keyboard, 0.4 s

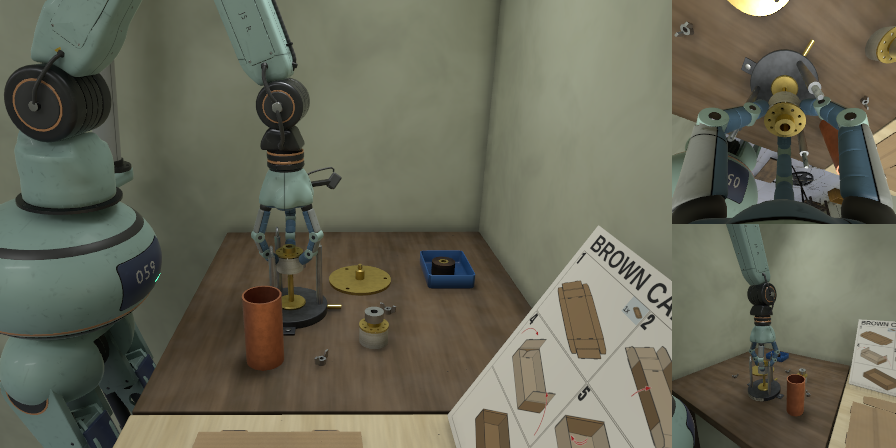R -82 363 834, 0 100 0, 0 0 -100, 40, tips 0 -28 146, 25 14 146, -23 14 146. Camera 1274, 0 35 94, 100 0 0

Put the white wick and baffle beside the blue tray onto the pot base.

> f53 x15
